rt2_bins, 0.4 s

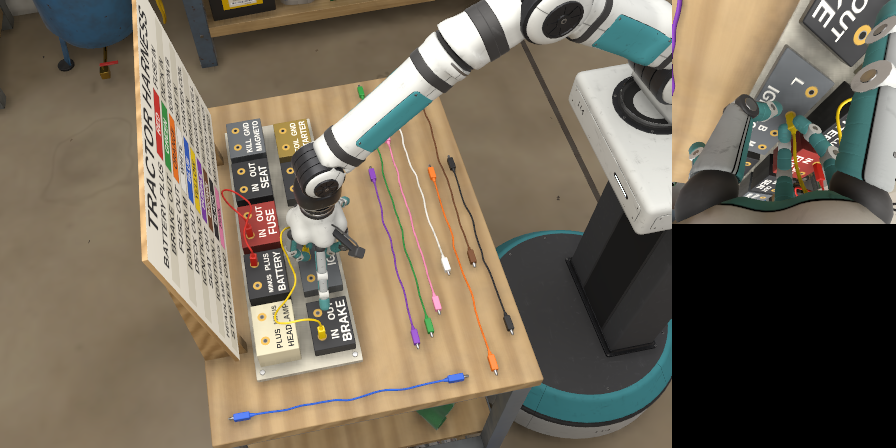R 700 77 66, 8 -3 -100, 93 -34 9, 22, tips 0 -17 146, 113 -37 129, 12 16 148, -11 16 148, -112 -36 130. Base. Camera 731 747 1171, -6 -55 -84, -98 18 -5

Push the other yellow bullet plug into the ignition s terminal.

0 121 129 122 128 128 128 202 128 118 129 128 128 128 135 137 128 121 137 127 128 128 128 128 128 128
